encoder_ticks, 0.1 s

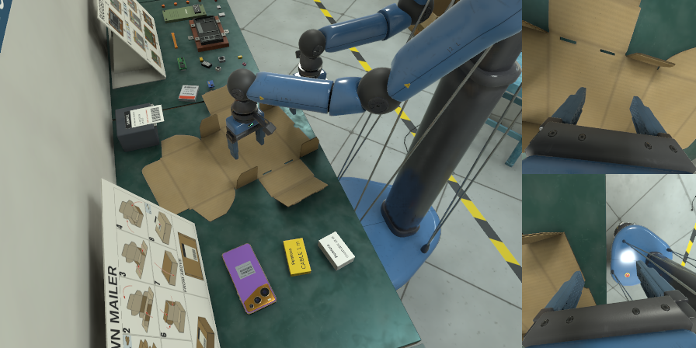R joints -7 -24 113 0 -90 -97, 279 -194 42, -2 -1 -100, -97 -23 2, 94. L joints -31 25 61 0 -87 -36, 508 -45 63, -1 0 -100, 92 38 0, 80. Torso joints 790. Base. Camera 627 662 870, -13 -59 -80, -97 24 -2
1974,1776,3333,2045,1024,947,94,1691,2335,2745,2048,1059,1638,80,790,0,0,2048

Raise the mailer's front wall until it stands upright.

1966,1777,3291,2047,1062,904,94,1698,2378,2601,2049,1165,1583,80,790,0,0,2048
